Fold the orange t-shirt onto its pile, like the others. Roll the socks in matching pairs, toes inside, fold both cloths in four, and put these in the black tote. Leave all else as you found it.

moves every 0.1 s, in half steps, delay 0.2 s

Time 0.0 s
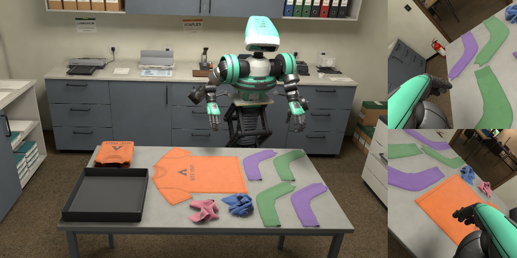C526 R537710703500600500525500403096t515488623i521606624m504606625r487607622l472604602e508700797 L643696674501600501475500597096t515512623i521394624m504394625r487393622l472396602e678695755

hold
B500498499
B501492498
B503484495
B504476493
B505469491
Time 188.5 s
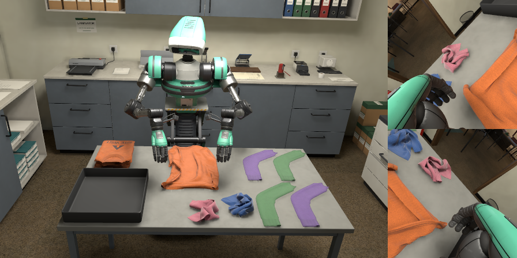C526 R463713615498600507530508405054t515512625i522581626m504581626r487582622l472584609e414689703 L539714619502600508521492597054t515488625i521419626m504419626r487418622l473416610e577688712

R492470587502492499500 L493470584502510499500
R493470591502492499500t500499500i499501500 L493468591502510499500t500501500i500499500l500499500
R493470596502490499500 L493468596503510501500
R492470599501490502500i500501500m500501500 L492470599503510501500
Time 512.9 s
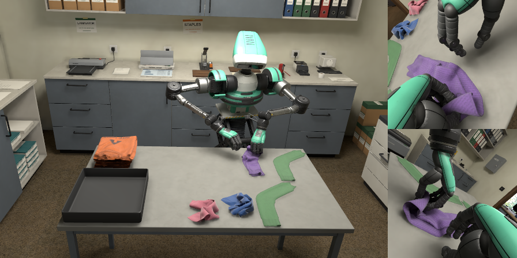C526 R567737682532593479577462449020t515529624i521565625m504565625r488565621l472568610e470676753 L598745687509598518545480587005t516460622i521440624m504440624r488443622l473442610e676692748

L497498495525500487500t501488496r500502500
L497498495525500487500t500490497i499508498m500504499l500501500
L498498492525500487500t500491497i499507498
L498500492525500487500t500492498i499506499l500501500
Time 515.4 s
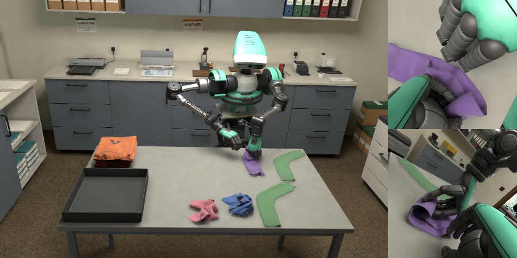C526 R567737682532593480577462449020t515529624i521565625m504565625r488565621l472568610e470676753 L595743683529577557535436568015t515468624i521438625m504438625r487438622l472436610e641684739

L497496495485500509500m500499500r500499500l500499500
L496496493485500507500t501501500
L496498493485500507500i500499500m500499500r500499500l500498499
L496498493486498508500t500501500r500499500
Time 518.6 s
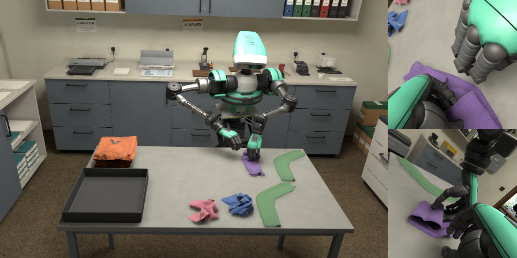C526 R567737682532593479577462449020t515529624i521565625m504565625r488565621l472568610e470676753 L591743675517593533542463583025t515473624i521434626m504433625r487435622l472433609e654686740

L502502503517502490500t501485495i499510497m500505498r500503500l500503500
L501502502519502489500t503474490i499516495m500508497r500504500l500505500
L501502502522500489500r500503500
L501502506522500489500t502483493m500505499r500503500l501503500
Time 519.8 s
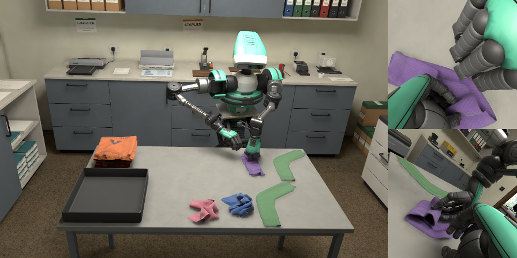C526 R567737682532593480577462449020t515529624i521565625m504565625r488565621l472568610e470676753 L592743677529578556536437569006t516463623i521442625m504441625r487446622l473444609e627682740

Lt500501500m500501500
R497500499 Li500501500
R491500496500498500500 Lt500501500l500501500
R482498494
R477498493500496500500
R471500492
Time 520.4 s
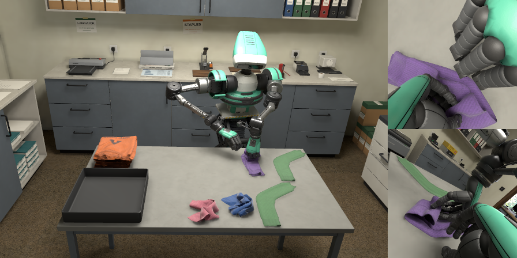C526 R566737682532593480578462450020t515529624i521565625m504565625r488565621l472568610e470676753 L592743677529578556536437569008t516465624i521442625m504442625r487447621l473445609e627682740

R471500492500496500500
R474500492500494500500
R480500494
R488498496
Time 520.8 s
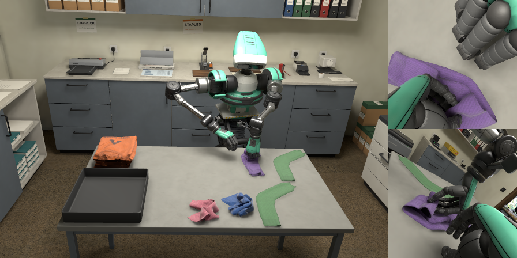C526 R560737680533593481579462452020t515529624i521565625m504565625r488565621l472568610e468676756 L592743677529578556536437569009t516466624i521442625m504442625r487447621l472445609e627682740

Lt499500500
hold
hold
hold
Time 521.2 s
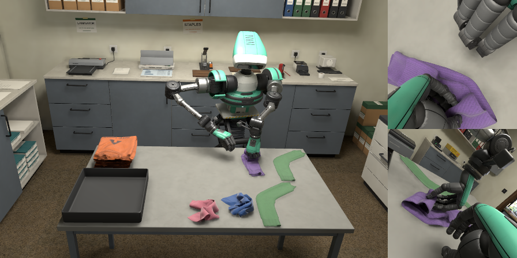C526 R558737679533593481580462453020t515529624i521565625m504565625r488565621l472568610e468676757 L593743677529578556536437569009t515466624i521442625m504442625r487447621l472445609e627682740

hold
R501502502
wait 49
L501498502
L500496504498500501500t500501500i500499500m500499500r500498501l500498500
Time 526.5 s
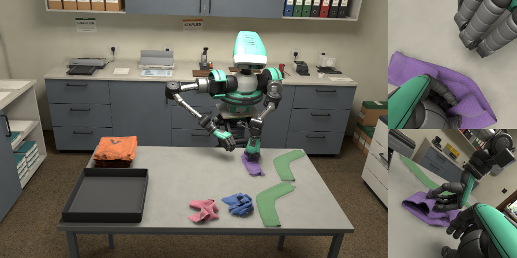C526 R558737679533593481580462453020t515529624i521565625m504565625r488565621l472568610e468676757 L592743677529578556536437569009t515466624i521442625m504442625r487447621l472445609e627682740

L501496506497500502500t500504500i500494500m500494500r500491501l500494500
L502496508t500502500i500496500m500496500l499492500
L502496508498500501500t500507500i500492500m500492500r500488500l500489500
L502496508498500501500t500503500i500497500m500497500r500495499l500493500
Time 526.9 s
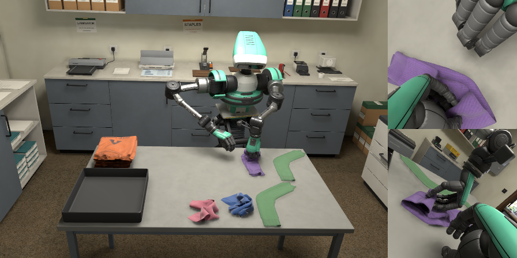C526 R558737679533593481580462453020t515529624i521565625m504565625r488565621l472568610e468676757 L593743678528579555536438570015t515468624i521439625m504439625r487441622l472442609e632683739

L503496505t500507500i500493500m500493500r500492499l501491500
L503496505498498501500t500502500i500498500m500498500r500497500l500496500
L501496506497498502500t500507500i500493500m500493500r500493500l500492500
L501496506495498503500t500503500i500497500m500498500r500498500l500497500
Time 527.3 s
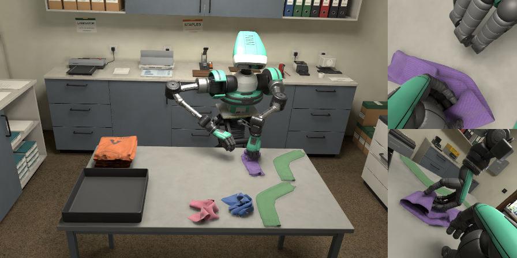C526 R558737679533593481580462453020t515529624i521565625m504565625r488565621l472568610e468676757 L593742680528580554536440571028t515475624i521432625m504431625r487431621l473430610e638683739

L501496506493496504500t500508500i500493500m500493500r500493500l500492500
L501496506495496503500t500503500i500498500m500498500r500498500l500497500
L501496506495496503500t500507500i500493500m500493500r500493500l500493500
L501496506495496503500t500502500i500498500m500498500r500498500l500498500
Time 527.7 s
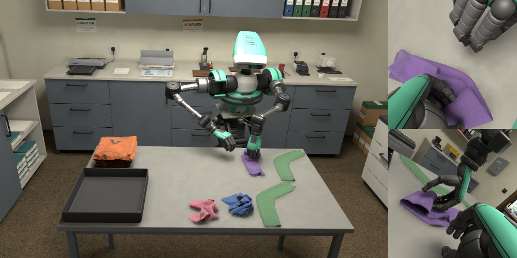C526 R558737679533593481580462453020t515529624i521565625m504565625r488565621l472568610e468676757 L593742681525583551536444574040t515481624i521426625m504426625r487425621l472423610e645684739

L503498505497496502500t500507500i500493500m500493500r500493500l500494499
L503498505497496502500t500502500i500498500m500498500r500498500l500498499
L502498508490496504500t500506500i500494500m500494500r500494500l500495500
L504498510487496506500t501502500i500498500m500498500r500498500l500498500
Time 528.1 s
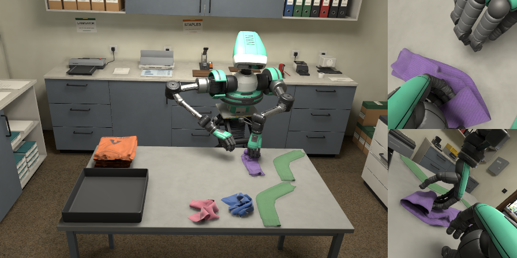C526 R558737679533593481580462453020t515529624i521565625m504565625r488565621l472568610e468676757 L594741682522584549535446577050t515486624i521421625m504421625r487420621l472418609e648685739

L504500510485496507500t501506500i500494500m500494500r500494500l500495500
L504500510487496506500t500502500i500498500m500498500r500498500l500498500
L502500511489496505500t500506500i500494500m500494500r500494500l501498500
L504500510489496505500t500502500i500499500m500498500r500498500l500499500
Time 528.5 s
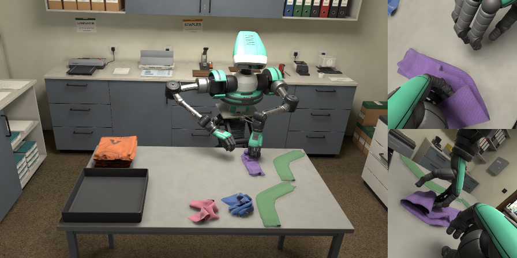C526 R558737679533593481580462453020t515529624i521565625m504565625r488565621l472568610e468676757 L594742683517590540534457583061t515491624i521415625m504415625r487415622l472412609e658686740

L504502510489494505500t500506500i500494500m500494500r500494500l501497499
L504502510487494506500t500502500i500499500m500499500r500499500l501500500
L502504508483496506500t500502500i500498500m500498500r500498500l500499500
L501508506476498507500i500501500m500501500r500501500l500501501e537504515
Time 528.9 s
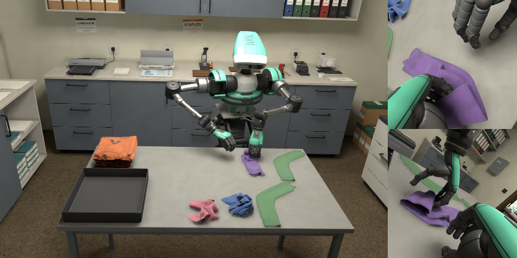C526 R558737679533593481580462453020t515529624i521565625m504565625r488565621l472568610e468676757 L595742685512594532532466588070t515496624i521410626m504410625r487410622l473411609e665688742

L503510505473498510500l500499500
L503508505473498510500t500499500l500499500
L501510506473498510500
L501510506471498511500
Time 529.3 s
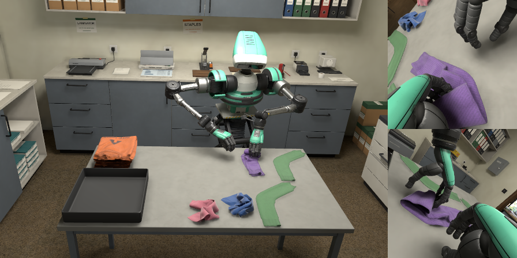C526 R558737679533593481580462453020t515529624i521565625m504565625r488565621l472568610e468676757 L595744685506598516532482593070t515496624i521411626m504411625r487411622l473410609e671689745

L501512506471498511500
L501510506473498510500
L502506503483498506500
L501502502
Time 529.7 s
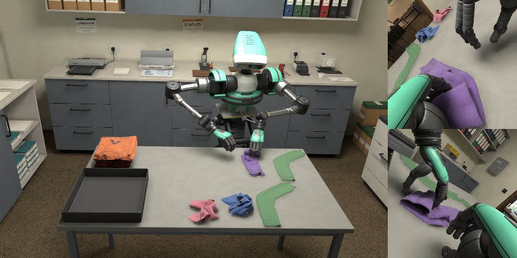C526 R558738679533593481580462453020t515529624i521565625m504565625r488565621l472568610e468676756 L595746686499600495532505595069t515495624i521411626m504411625r487411622l473410609e679693750

hold
hold
hold
hold
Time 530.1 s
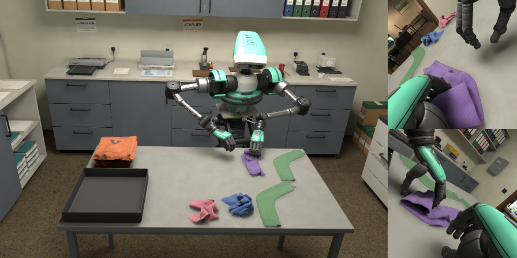C526 R558737679533593481580462453020t515529624i521565625m504565625r488565621l472568610e468676756 L595747686497599490531510595069t515495624i521411626m504411625r487411622l473410609e681695752

L501500502 B501500500
L500500507 B503500500
L500500512 B505499499
L501500513 B506498499
L500500516 B508498499
L500500519 B510498499
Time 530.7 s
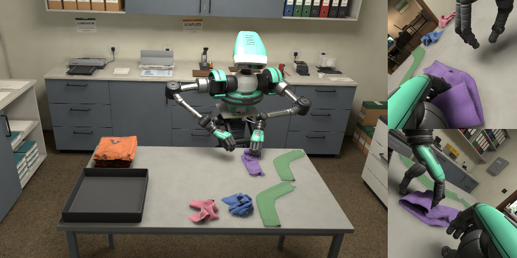C526 R558737678533593481580462453020t515529624i521565625m504565625r488565621l472568610e468676755 L595747686497599490531510594069t515495624i521411626m504411625r487411622l473410609e681696751

L500500523e508496502 B512498499
L501500525 B513498499
L501500528 B514498499
L500498531500498500500 B514497499
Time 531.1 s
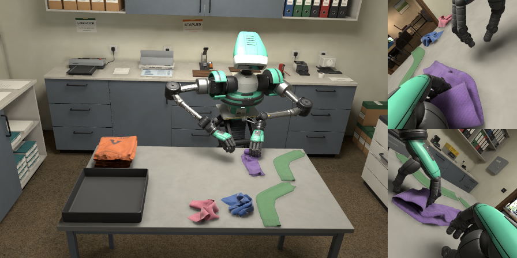C526 R558738674533593481580462453020t515529624i521565625m504565625r488565621l472568610e468676750 L595747686497599490531510594069t515495624i521411626m504411625r487411622l473410609e684695746

L499500533 B515497498
L499500533 B516497498
L501500532 B516497498
L503500531 B516497499
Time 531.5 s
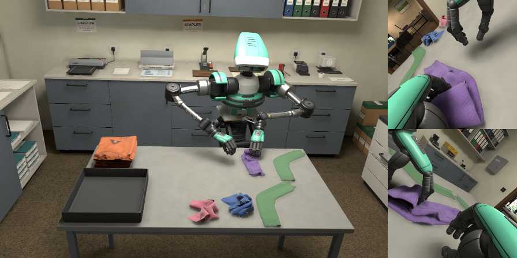C526 R558737668533593481579462453020t515529624i521565625m504565625r488565621l472568610e469676746 L595747686497599490531511595069t515495624i521411626m504411625r487411622l473410609e685696742

L501500532 B515497499
L498500532 B515497499
L499500529502498499500e504498502 B514497498
L500500526e504496502 B513498498
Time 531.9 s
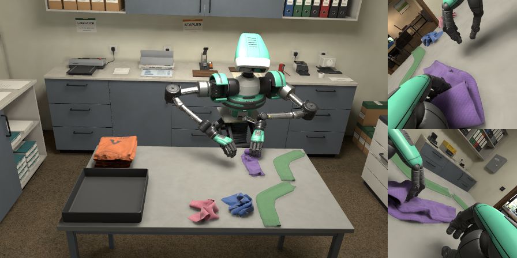C526 R557738660533593481579462452020t515529624i521565625m504565625r488565621l472568610e469676738 L595747686497599490531511594069t515495624i521411626m504411625r487411622l473410609e688698736

L500500523 B511498499
L501498521 B510498500
L500498519 B508498499
L499500514 B506499499
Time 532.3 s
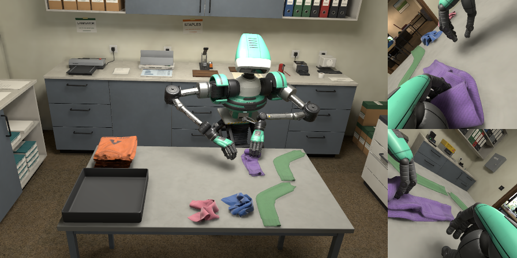C526 R557738656533593481579462452020t515529624i521565625m504565625r488565621l472568610e469676734 L595747686497600491531510595069t515495624i521411626m504411625r487411622l473410609e688698732

L499500510 B505499499
L500498507
hold
hold
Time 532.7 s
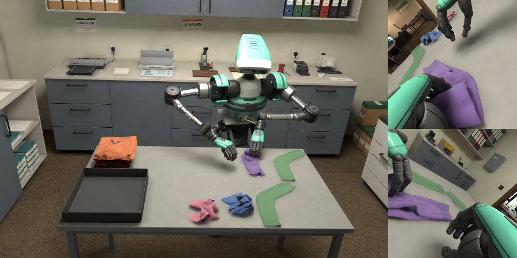C526 R557738653532593481579462452020t515529624i521565625m504565625r488565621l472568610e469676732 L595747686497600491531510595069t515495624i521411626m504411625r487411622l473410609e689698729

hold
L500500500
hold
hold
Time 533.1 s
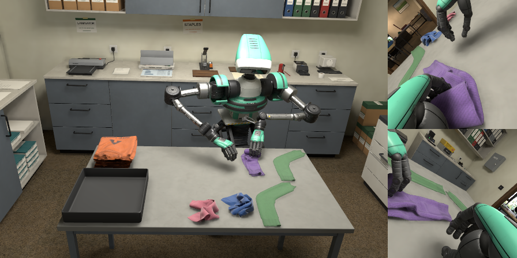C526 R557737653532593481579462452020t515529624i521565625m504565625r488565621l472568610e469676731 L595747686497600491531510595069t515495624i521411626m504411625r487411622l473410609e689698729

hold
L499498498t500497500i500501500m500502500r500502500l500501500
L499498494498500501500t500495500m500501500r500506500l500504500
L498500492497500502500t501485500i500506500m500504500l500504500
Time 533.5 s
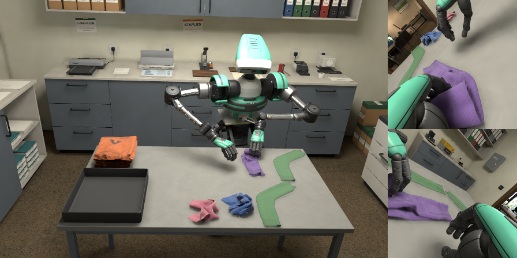C526 R557737653532593481579462452020t515529624i521565625m504565625r488565621l472568610e469676731 L595747686497600491531510595069t515495624i521411626m504411625r487411622l473410609e689698729

L499500494t500495500i500504500m500505500l499500499
L499500494497500499500t500497500i500504500r500504500
L499498494496500500500t499499500i500504500m500505500r500505500l499499498
L499498494i500504500m500505500r500505500l499503498
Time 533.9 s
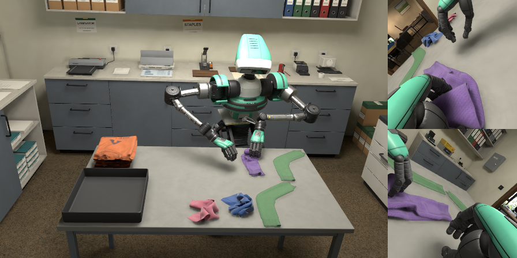C526 R557738653532593481579462452020t515529624i521565625m504565625r488565621l472568610e469676731 L594747684496599489531512594054t516485624i521416626m504416625r487416622l474417611e688699729

L499500494497498502500t500496500i500505500m500505500r500505500l499505498
L497500495t500496500i500505500m500505500r500504500l499501499
L497500495i500505500m500505500r500505500l500505500
L499498494t500497500i500506500m500505500
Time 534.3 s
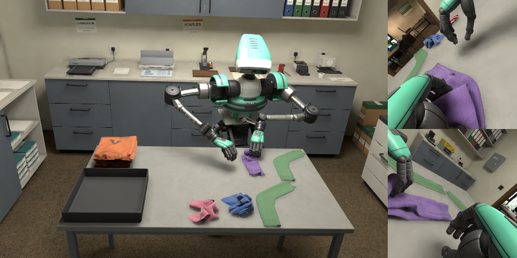C526 R557737653532593481579462452020t515529624i521565625m504565625r488565621l472568610e469676731 L594747683495599486530515594045t515483624i521422626m504422625r487423622l472421609e688699729

L499498494t500495500i500504500m500501500r500505500l500506500
L500498496t501483497i500509498m500504499r500504500l500504500
L500498496t502471492i499515496m501508498r500505500l500504500
L500498496t503471491i499516496m501510498r500504500l500504500
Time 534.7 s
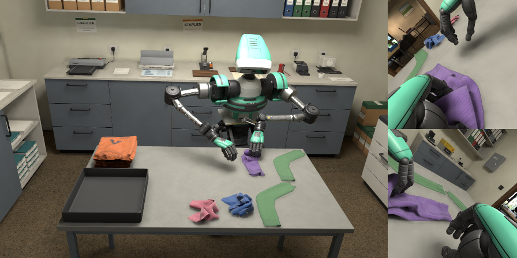C526 R557737653532593481579462452020t515529624i521565625m504565625r488565621l472568610e469676731 L593747681495599486530514594033t515476624i521429625m504427625r487429622l472427609e687699728

L497498495502500499500i500512497m500509498r500505500l500505500
L497496495508500498500t501487495i500511498m500507499r500505500l500506500
L499496494511500495500t501488495r500505500l500505500
L499496494516502495500t501489496m500506500r500505500l500504500
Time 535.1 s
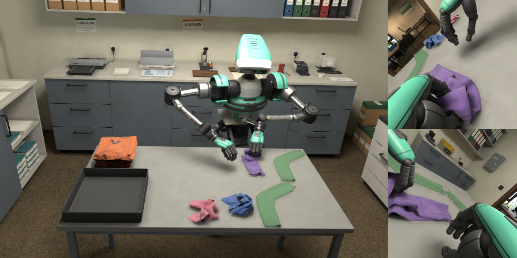C526 R557737653532593481579462452020t515529624i521565625m504565625r488565621l472568610e469676731 L593746681496599487530513594009t516459620i521437624m504435623r487434622l472432609e687699728

L499496494517500494500t501489496m500505499r500504500l500504500
L498494492519500493500t501490497i499509498m500505499r500504500
L496496493522500494500t500491497l500503500
L498496492524500493500t500492497i500507498r500503500
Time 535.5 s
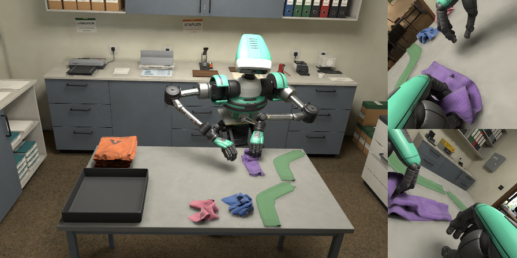C526 R557737653532593481579462452020t515529624i521565625m504565625r488565621l472568610e469676731 L593745679501600501531499595009t516461622i521438624m504437624r487439622l472438609e683696724

L498494492525500492500t500493498i500506499l500502500
L498496492527500490500t500494499m500502500e469480477
L498496492530500491500t500495499i500505499
L498496492530500491500t500495499i500504499r501502499l500501500
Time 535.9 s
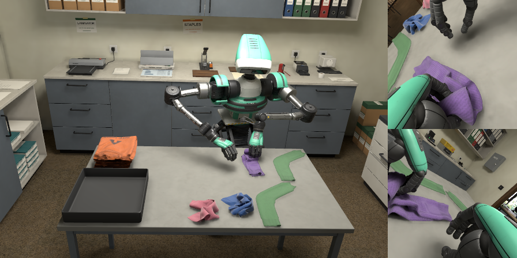C526 R557737653532593481579462452020t515529624i521565625m504565625r488565621l472568610e469676731 L592745679506598518530481593009t516463623i521439625m504439624r487441622l472440609e679694721

L498498492530500491500t500497499i500503499l500502500
L498498492529500489500t499498500i500502500m500501500
L498498492529500489500t499499500i500501500r500502500
L498498492530500491500t499499500
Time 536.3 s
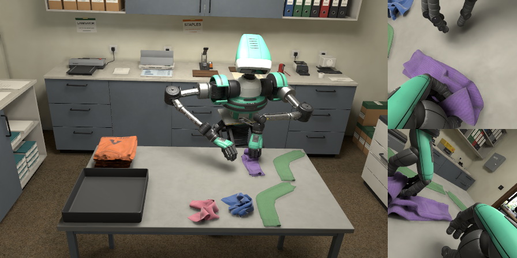C526 R557738653532593481579462452020t515529624i521565625m504565625r488565621l472568610e469676731 L592744678513590541528456586011t516465624i521440625m504439625r488443622l472442609e670691716

L498498492530500491500
L498498492529500489500t499499500i500501500r500499500l500498500
L498498492527500490500t499501500i500499500m500499500r500496500l500495500
L498500497516500495500t499502500i500498500m500498500r500494500l500493500
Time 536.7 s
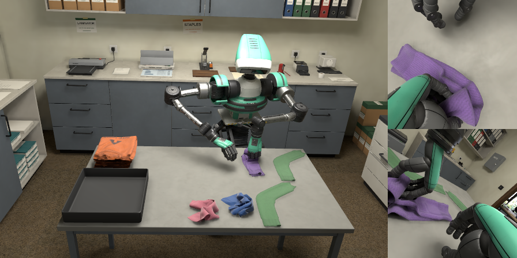C526 R557738653532593481579462452020t515529624i521565625m504565625r488565621l472568610e469676731 L592743677520577560524436574013t516467624i521439625m504439625r488443622l472442609e659690713

L500500500r500495500
hold
hold
hold
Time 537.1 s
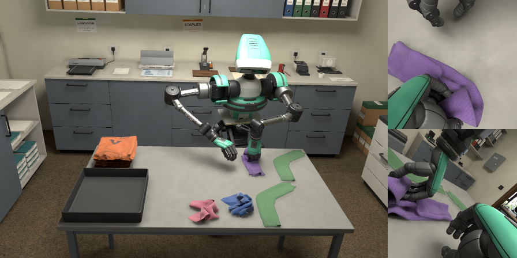C526 R557738653532593481579462452020t515529624i521565625m504565625r488565621l472568610e469676731 L592743676521572566522431569017t515469625i521437625m504437625r488438622l472435609e655690712

L497498495t499500499r500499500l500499500
L496498490t499501499i500499500m500499500
L497496488r500499500e488488496
L498496489t500502500i500498500m500498500r500498500l501498500e491482494
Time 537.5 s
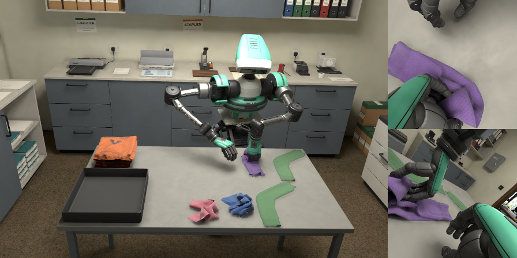C526 R557738653532593481579462452020t515529624i521565625m504565625r488565621l472568610e469676731 L591743676521572566522431569017t515470624i521437625m504437625r487437622l472435609e655690712

L496496490i500499500e489484493
L495498489l500499500e490486495
L497494488494500501500
L498496492489500505500t500499500
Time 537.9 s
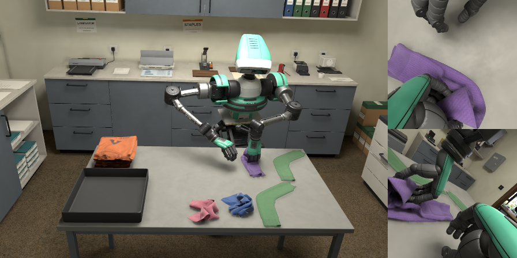C526 R557737653532593481579462452020t515529624i521565625m504565625r488565621l472568610e469676732 L590742673521572566522431569022t515472624i521435625m504435625r487435622l473433609e652686711

L498494492484500505500r500502500l500502500
L499494494484500505500t501495499i500503499m500501500r500506500l500505500
L498494492486500504500t501494499i500504499
L498496492486500504500
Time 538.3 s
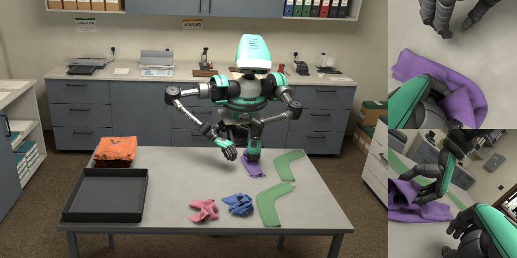C526 R557737653532593481579462452020t515529624i521565625m504565625r488565621l472568610e469676732 L590742671519578559524438575021t515471624i521435625m504435625r487435622l472434609e655685711

L498496492486500504500t500499500i500501500r500500499l501500500
L498496492485500507500t500503500i500498500r500496500l500497500
L499494494481500507500t500504501i500497501m500499500r500495500l500495500
L500494496478500506500t500504501r500496500
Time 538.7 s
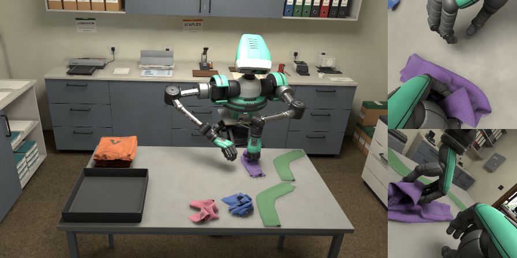C526 R557737653532593481579462452020t515529624i521565625m504565625r488565621l472568610e469676732 L589741669516585549527448581016t515468623i521438625m504436625r487439622l473437609e659685712

L498496497476500507500
L498496497475500508500r500499500
L500496496475500508500
L500496496476500507500i500499500m500499500r500499500l500499500
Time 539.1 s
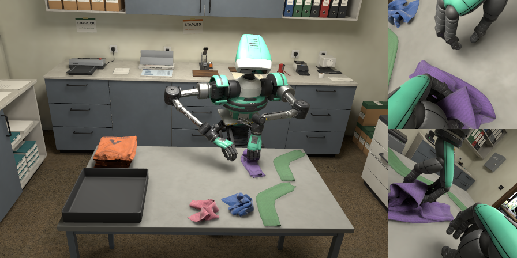C526 R557737653532593481579462452020t515529624i521565625m504565625r488565621l472568610e469676732 L588740667511594533529465589022t515472624i521435626m504435625r487435622l472433609e666685713

L498496497476500507500e524496509
L498496497479500508500
L499498498487500506500
hold
